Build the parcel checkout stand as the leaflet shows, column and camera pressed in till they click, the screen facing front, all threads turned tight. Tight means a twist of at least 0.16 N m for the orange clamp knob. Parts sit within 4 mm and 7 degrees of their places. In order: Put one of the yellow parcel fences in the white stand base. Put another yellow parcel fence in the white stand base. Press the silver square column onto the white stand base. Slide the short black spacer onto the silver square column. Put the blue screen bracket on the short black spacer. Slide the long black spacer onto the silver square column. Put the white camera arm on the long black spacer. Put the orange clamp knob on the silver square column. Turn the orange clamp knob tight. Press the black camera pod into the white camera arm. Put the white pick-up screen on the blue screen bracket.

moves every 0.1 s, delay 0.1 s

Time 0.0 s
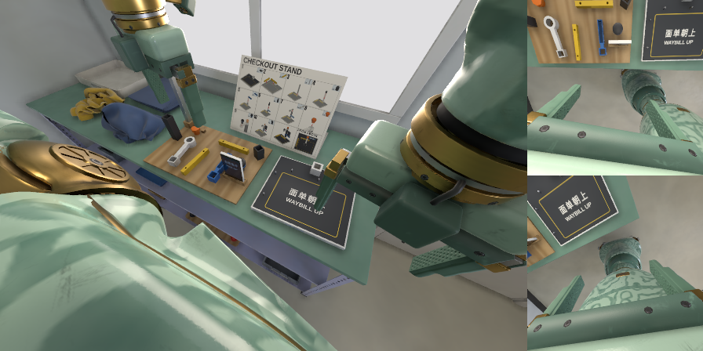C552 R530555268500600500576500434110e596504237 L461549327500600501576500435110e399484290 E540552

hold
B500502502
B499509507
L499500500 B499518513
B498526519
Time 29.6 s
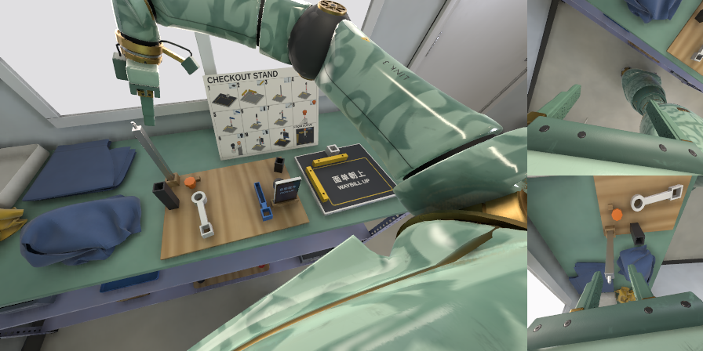C552 R429560340464593491533504406046e521523329 L395549227499600500587500550110e410484156 E470552

R465494502496512503500
R480506502498507502500
R494514502
R500510503
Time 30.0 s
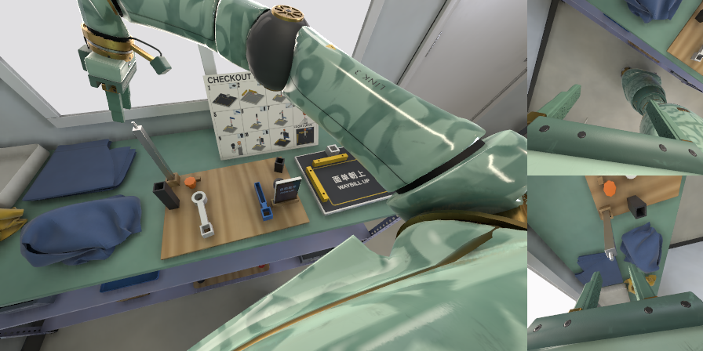C552 R417561340460591491519498402046e506524320 L395549227499600500587500550110e410484156 E470552

hold
R501499500
hold
hold
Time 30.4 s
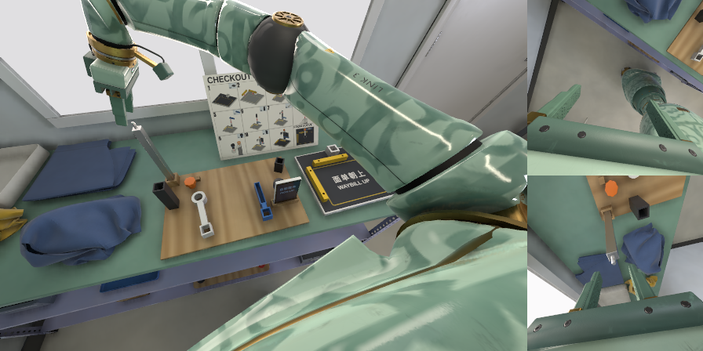C552 R417562341460591491519499402046e506525321 L395549227499600500587500550110e410484156 E470552

hold
hold
R501506499
R501513499500499501500
R501517500
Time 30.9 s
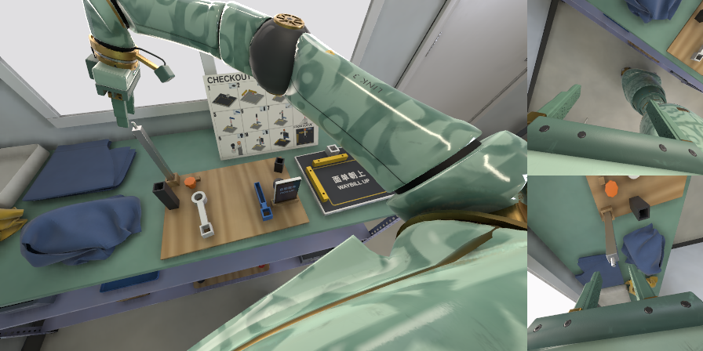C552 R417564340460591491519499402046e507525321 L395549227499600500587500550110e410484156 E470552

R501519500
R500520499
R500520499
R501517500
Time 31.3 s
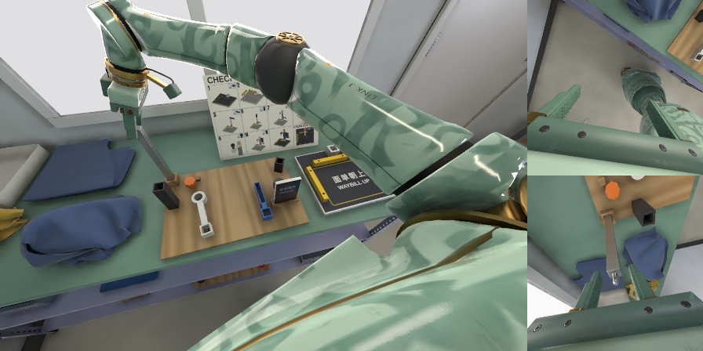C552 R417572340459591491520499402046e508530323 L395549227499600500587500550110e410484156 E470552

R501514500
R501508500
hold
R500500500
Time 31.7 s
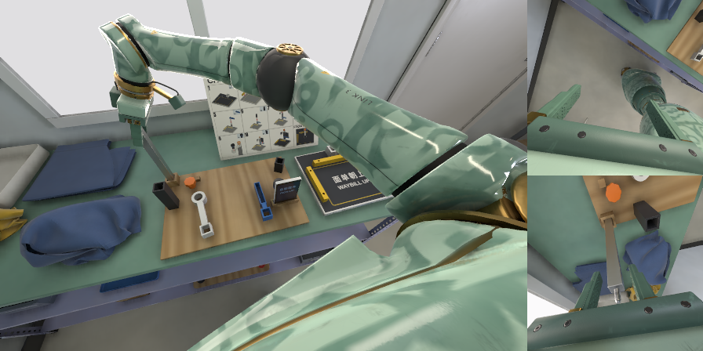C552 R417578340459591491520499402046e509534324 L395549227499600500587500550110e410484156 E470552

R500500500501499500460
R500499499501499500460
R500499500500500500460
hold
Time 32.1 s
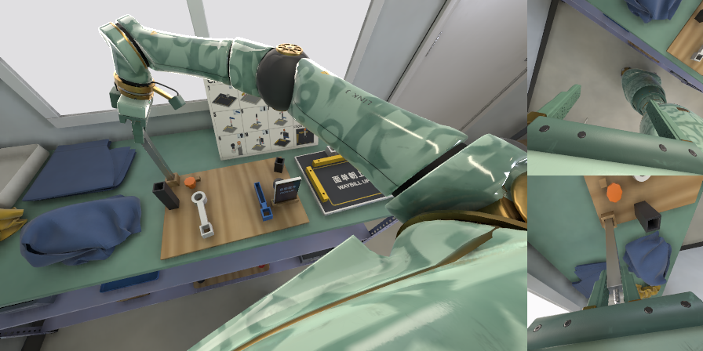C552 R417578340459591491521500402020e509534324 L395549227499600500587500550110e410484156 E470552

hold
hold
R501489500
R501478500
R503465500
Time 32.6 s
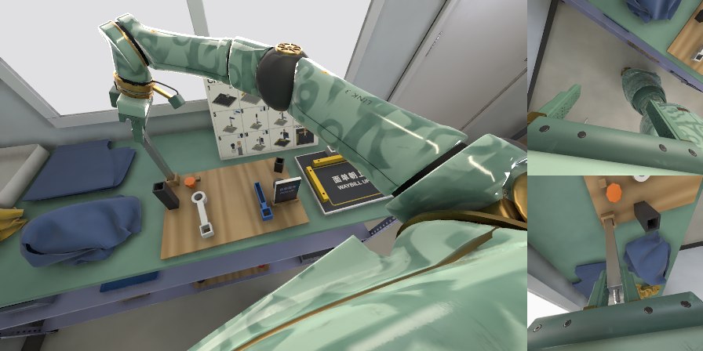C552 R417576340459591491521499402020e509533323 L395549227499600500587500550110e410484156 E470552

R508457501
R524466505
R540480509
R550491512
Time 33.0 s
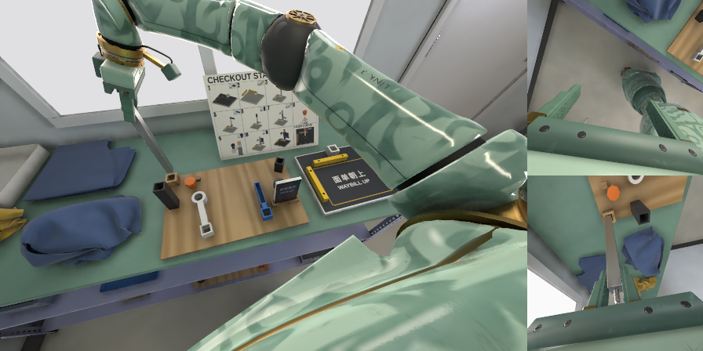C552 R422561342459591492520500402020e514524325 L395549227500600500587500550110e410484156 E470552

R553497512
R553499510499499499500
R554499510
R554500511
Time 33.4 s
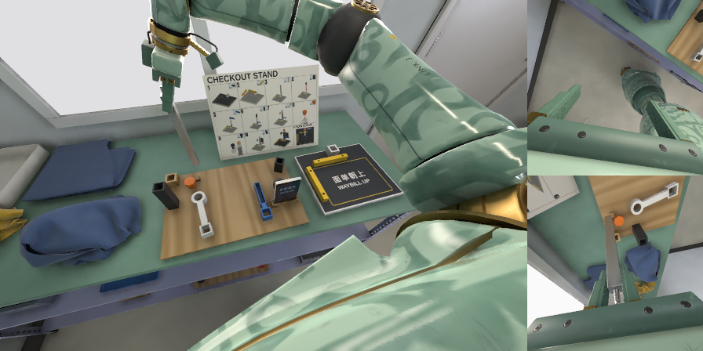C552 R445559347459591492521500402020e537524334 L395549227500600500587500550110e410484156 E470552

R554500512
R553499512
R553499511500499500500
R553499511
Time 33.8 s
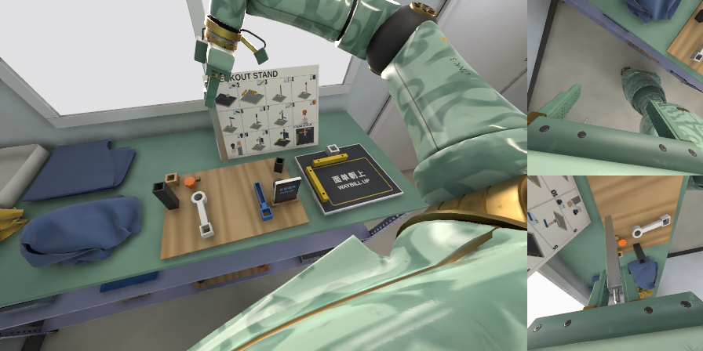C552 R468559352459591492521500402020e559525336 L395549227500600500587500550110e410484156 E470552

R553499511499499499500
R553499512
R553499512500499500500
R554499511
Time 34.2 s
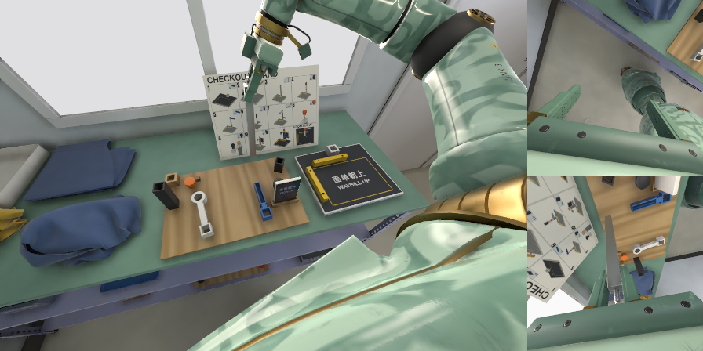C552 R492558357460591491522500402020e578526332 L395549227500600500587500550110e410484156 E470552

R553499511
R553499512500499499500
R553499512
R553499512
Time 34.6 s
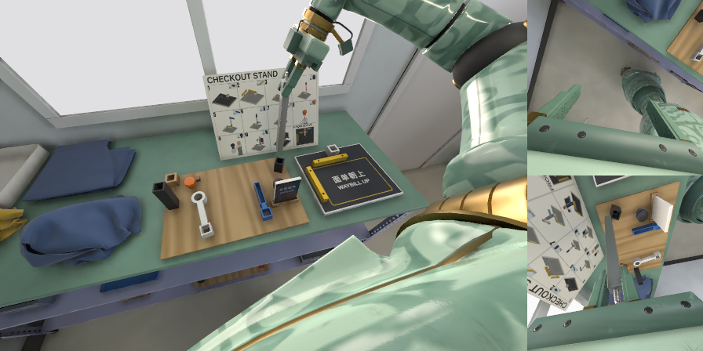C552 R515558362460591491523501403020e593528325 L395549227500600500587500550110e410484156 E470552

R553500512
R553500512
R553499512500499500500
R554499512
